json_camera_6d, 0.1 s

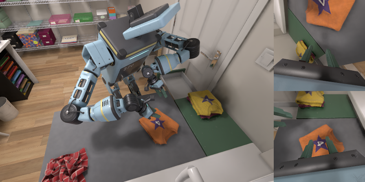R 117 137 768, 70 37 60, 36 55 -76, 41. L 181 31 882, 56 74 37, -47 -8 88, 45. Base. Camera 1553, 0 -69 -73
{"right": {"position": [0.117, 0.137, 0.768], "rotation": [0.613, -0.750, -0.249, 0.359, 0.545, -0.758], "gripper": 0.041}, "left": {"position": [0.181, 0.031, 0.882], "rotation": [-0.685, 0.662, -0.303, -0.468, -0.081, 0.880], "gripper": 0.045}, "base": [0.000, 0.000, 0.000]}

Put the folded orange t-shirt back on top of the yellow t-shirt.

{"right": {"position": [0.087, 0.131, 0.790], "rotation": [0.559, -0.803, -0.207, 0.423, 0.491, -0.761], "gripper": 0.041}, "left": {"position": [0.151, 0.040, 0.893], "rotation": [-0.664, 0.681, -0.309, -0.478, -0.068, 0.876], "gripper": 0.045}, "base": [0.000, 0.000, 0.000]}
